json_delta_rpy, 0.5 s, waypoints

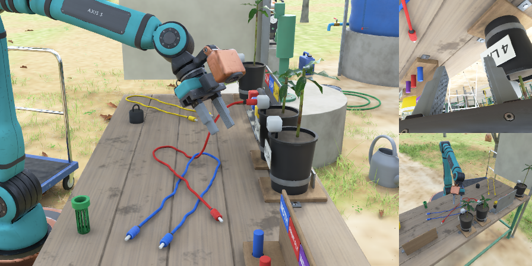R 683 -280 155, 47 -44 -77, 70 72 1, 45. Camera 613 -1231 495, 2 94 -35, 100 -2 -1

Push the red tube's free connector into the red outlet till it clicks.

{"arm": {"position": {"x": -32.2, "y": -108.1, "z": -90.0}, "rotation": {"roll": 3.2, "pitch": 4.2, "yaw": -23.5}}}
